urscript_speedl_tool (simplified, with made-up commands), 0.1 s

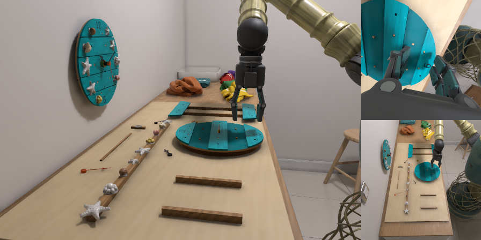R 199 226 830, -1 100 0, 99 1 -16, 58. Base. Camera 317, 0 28 96, 100 1 0

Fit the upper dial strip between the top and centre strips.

speedl(in_tool([0.183, -0.150, 0.001, 0.00, 0.00, 0.00]), a=5)
rq_move(122)
set_base([0.000, 0.000, 0.00])
